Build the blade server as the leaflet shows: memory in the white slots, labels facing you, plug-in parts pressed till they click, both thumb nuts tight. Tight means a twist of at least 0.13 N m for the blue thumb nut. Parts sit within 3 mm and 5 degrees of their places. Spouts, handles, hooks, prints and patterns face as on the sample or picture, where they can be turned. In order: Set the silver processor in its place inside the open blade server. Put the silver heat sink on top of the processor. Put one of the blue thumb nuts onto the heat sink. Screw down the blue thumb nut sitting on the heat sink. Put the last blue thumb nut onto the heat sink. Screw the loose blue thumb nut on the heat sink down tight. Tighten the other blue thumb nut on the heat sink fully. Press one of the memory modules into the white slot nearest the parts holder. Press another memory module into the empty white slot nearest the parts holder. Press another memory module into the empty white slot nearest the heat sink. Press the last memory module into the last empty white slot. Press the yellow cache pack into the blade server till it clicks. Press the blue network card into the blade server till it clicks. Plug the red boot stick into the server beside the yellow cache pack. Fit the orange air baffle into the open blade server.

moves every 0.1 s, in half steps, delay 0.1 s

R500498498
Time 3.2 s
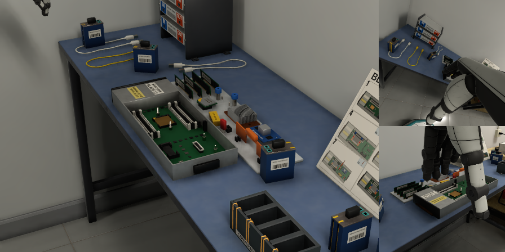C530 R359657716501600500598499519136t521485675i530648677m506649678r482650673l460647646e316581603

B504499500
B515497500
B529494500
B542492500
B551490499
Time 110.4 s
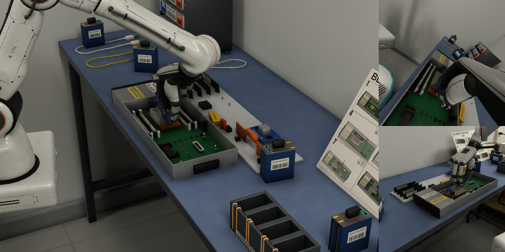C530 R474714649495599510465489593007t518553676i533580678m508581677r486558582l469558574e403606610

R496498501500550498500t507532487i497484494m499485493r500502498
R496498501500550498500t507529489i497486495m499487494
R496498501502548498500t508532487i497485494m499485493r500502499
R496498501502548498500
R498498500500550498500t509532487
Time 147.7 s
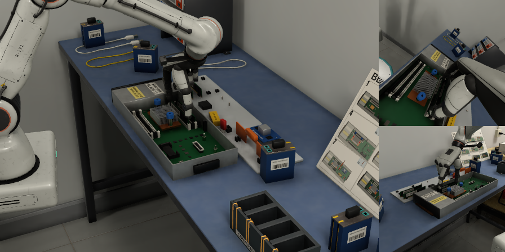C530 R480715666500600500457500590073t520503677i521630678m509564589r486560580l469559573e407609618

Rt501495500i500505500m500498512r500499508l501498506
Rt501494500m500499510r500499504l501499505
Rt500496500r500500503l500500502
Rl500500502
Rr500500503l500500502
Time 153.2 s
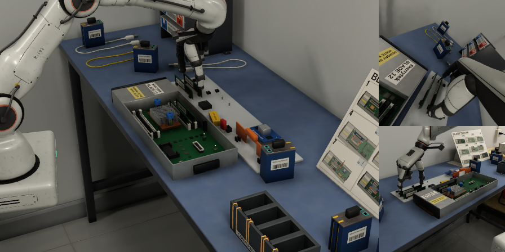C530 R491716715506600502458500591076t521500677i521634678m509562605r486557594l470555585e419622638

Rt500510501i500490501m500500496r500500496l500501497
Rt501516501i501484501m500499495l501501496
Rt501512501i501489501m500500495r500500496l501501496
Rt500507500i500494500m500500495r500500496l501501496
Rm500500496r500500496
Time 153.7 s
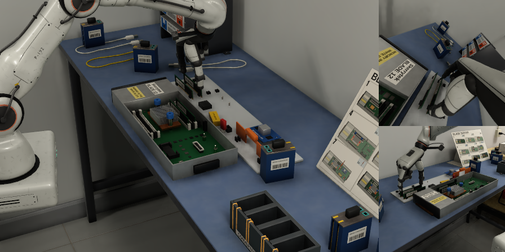C530 R491716715506600502458500591071t521503677i522630679m509561600r486557590l470556581e419622638

Rt500514501i500487501m500500496r499500496l500501497
Rt501519500i501481501m500500496r499501496l500501497
Rt501520500m500500496r500501496l500501497
Rm500501496r500501496l500501497
Rm500501497r500501497l500501497
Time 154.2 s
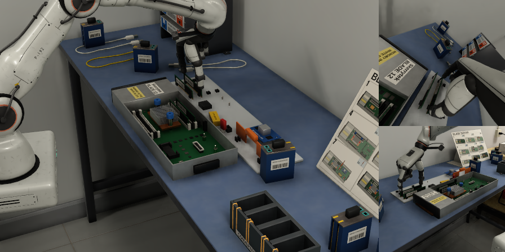C530 R491716715506600502458501591071t521503677i521630678m509561593r486558584l469558575e419622638

Rt501520501m500502498r499502498
Rm500502498r499502498
R498496498
R498486498
R499470496
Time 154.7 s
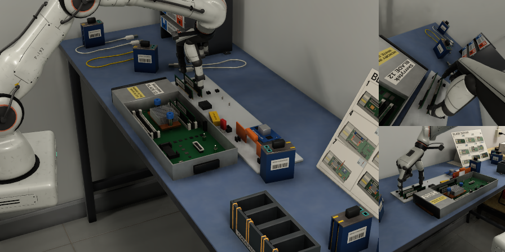C530 R491716715506600502458501591072t521503677i521630678m509564589r485560580l469559572e419622638

R496454493
R490450484
R484452471
R471462451
R463470432
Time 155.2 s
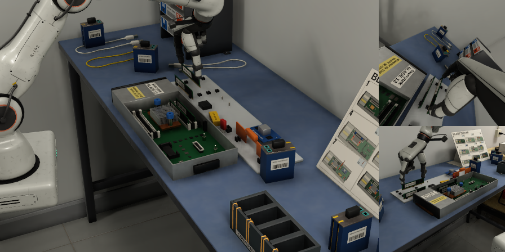C530 R487704709506600502458500591072t521503677i521630678m509564589r485560580l469559572e413616633

R456480417
R450486410
R447488405
R447486405
R447488407
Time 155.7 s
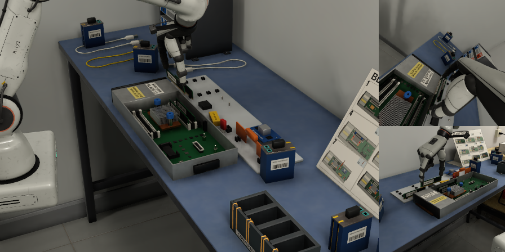C530 R476700688507600503459500591072t521503677i521630678m509564589r485560580l469559572e400606623

R447488405
R447488405
R450492410
R457500423497500503500
R466512438
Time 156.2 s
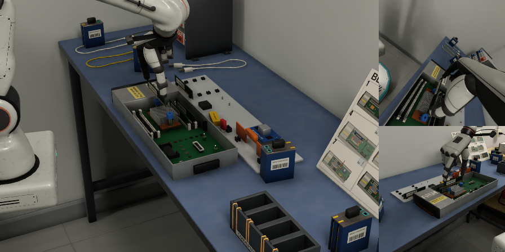C530 R462698664507600504459500591072t521503677i521630678m509564589r485560580l469559572e383599613

R477528458
R486540474
R494542489
R499540496
R500528500
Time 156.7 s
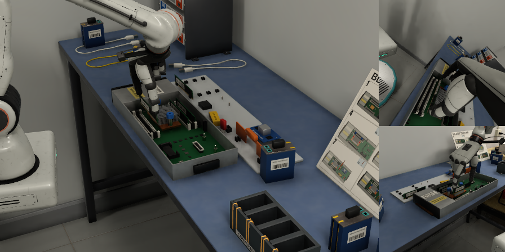C530 R458707656505600502459500591072t521503677i521630678m509564589r485560580l469559572e380599611

R500516498
R498506498
hold
hold
hold
hold
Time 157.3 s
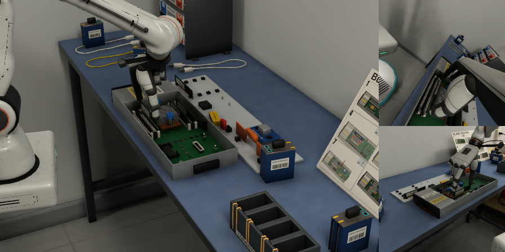C530 R458710656505600502459500591072t521503677i521630678m509564589r485560580l469559572e382599611

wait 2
R502498498497500505500
R504498499495500507500
R504498501496500509500
R502498502496500511500
hold
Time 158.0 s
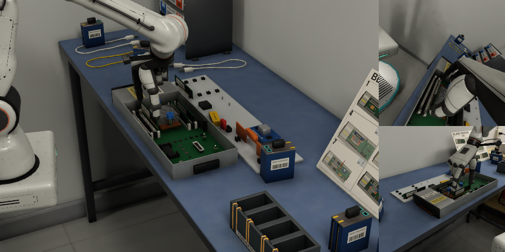C530 R458710656500600499459501591072t521503677i521630678m509564589r485560580l469559572e385600612

hold
hold
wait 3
R498500500
hold
hold
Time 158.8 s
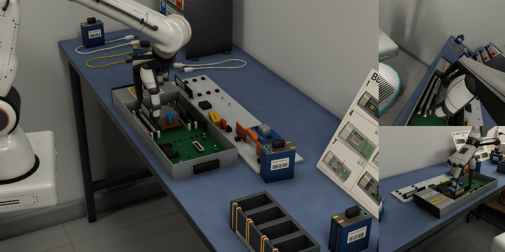C530 R458710656498600498459500591072t521503677i521630678m509564589r485560580l469559572e387600613

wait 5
R500500498
R500502498
R500504498
R500506498
R498508498
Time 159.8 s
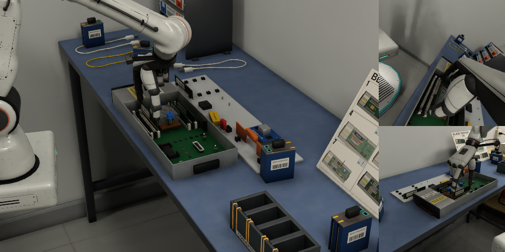C530 R458711656498600498459500591072t521503677i521630678m509564589r485560580l469559572e388601613

R498508498
R498506498
hold
hold
R500504498
R500506498
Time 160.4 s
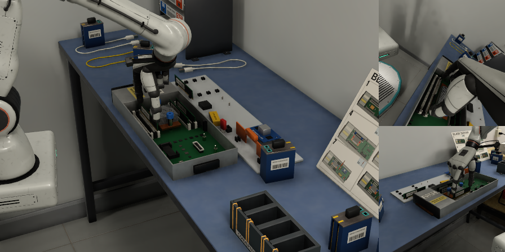C530 R458712656498600498459501591072t521503677i521630678m509564589r485560580l469559572e388601613

R498510498
R498514498498500502500
R498520498
R500520498500500500500
R498522498
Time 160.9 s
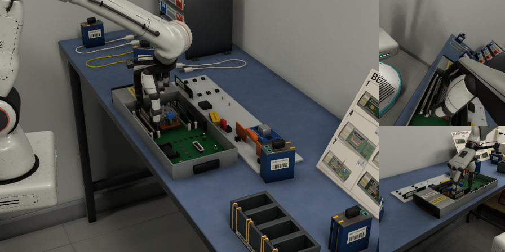C530 R458714656497600498459501591072t521503677i521630678m509564589r485560580l469559572e390601613

R498526498
R498524498
hold
R497522497
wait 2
R498518498
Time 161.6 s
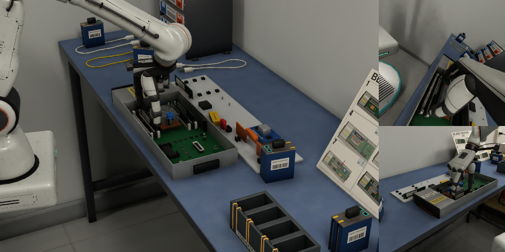C530 R458716656498600498459501591073t521503677i521630678m509564589r485560580l469559572e390601613

R498514498
R500508498
R500502498
R498498498
R498496498
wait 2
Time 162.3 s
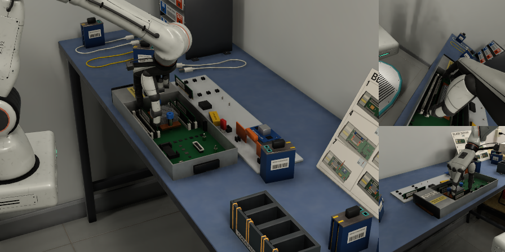C530 R458715656497600498459501591072t521503677i521630678m509564589r485560580l469559572e390601613

R500496498t501517500i501483501m500499501r500501500l500500501
R500494498t501508500i501492501m500498507r500498503l502497503
Rt500498500i500501500m500499508r500498509l501498506
Rt501495500i500504500m500498511r500497512l501498507
Rt501494499i500505499m500499510l500499505
Rr500500505
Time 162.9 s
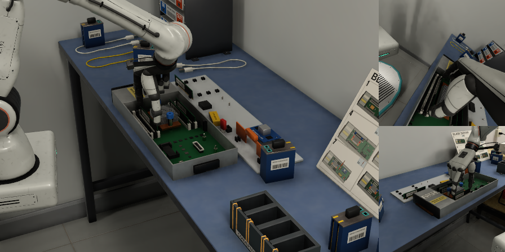C530 R458715656497600498459501591075t521500677i521633678m509561600r486557591l469556579e390601613

Rt500499500i500501500l501499505
R498492498t500501500i500499500l501500502
R498482500i500498500l501500503
R501470504
R504464511
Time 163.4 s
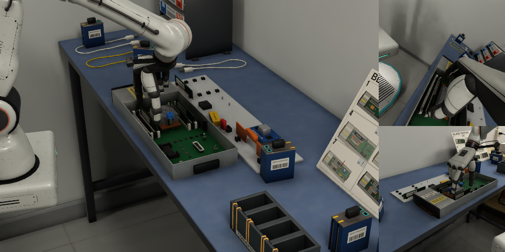C530 R458712656497600498459501591077t522499676i521633678m509561605r486557594l470555584e389601613

R513464530
R523470550
R534482571
R539492588502500498500
R543498595
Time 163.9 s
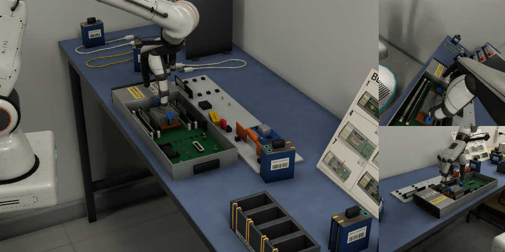C530 R465705670497600497459501591077t522499676i521633678m509561605r486557594l470555585e392602616

R543500597503500497500
R546500599
R546500599
R543500595503500495500
R539502588505500495500
